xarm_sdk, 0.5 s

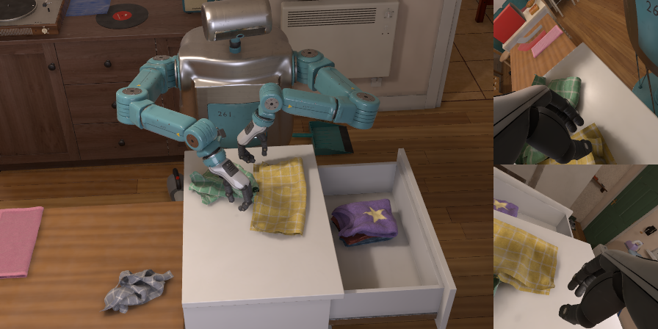R 623 -16 311, 0 0 -100, 64 77 0, 25, tips 15 27 125, 21 67 125, 4 67 125. L 371 54 266, -4 31 -95, -13 94 31, 24, tips 15 -27 124, 21 -66 126, 4 -66 125. Base. Camera 1986 -29 1600, -76 2 -65, 5 100 -2
right.set_servo_cartesian([622.8, -15.9, 311.4, -180.0, 0.0, 140.1])
right.set_gripper_position(220)
right.move_thumb(14.9, 26.9, 124.6)
right.move_index(21.2, 66.7, 125.4)
right.move_middle(3.9, 66.7, 125.4)
left.set_servo_cartesian([370.9, 53.7, 266.5, 161.8, 0.1, -172.1])
left.set_gripper_position(213)
left.move_thumb(14.9, -27.2, 124.5)
left.move_index(21.2, -66.2, 125.5)
left.move_middle(4.3, -66.3, 125.3)
base.move(0.0, 0.0, 0.0)

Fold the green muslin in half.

right.set_servo_cartesian([603.2, -35.1, 310.5, -179.9, -0.1, 136.6])
right.set_gripper_position(254)
right.move_thumb(14.9, 24.9, 124.6)
right.move_index(21.2, 68.7, 125.4)
right.move_middle(3.9, 68.7, 125.4)
left.set_servo_cartesian([370.6, 56.7, 278.8, 164.6, 0.2, -169.1])
left.set_gripper_position(218)
left.move_thumb(14.8, -27.2, 124.5)
left.move_index(21.1, -66.8, 125.2)
left.move_middle(4.6, -66.5, 125.2)
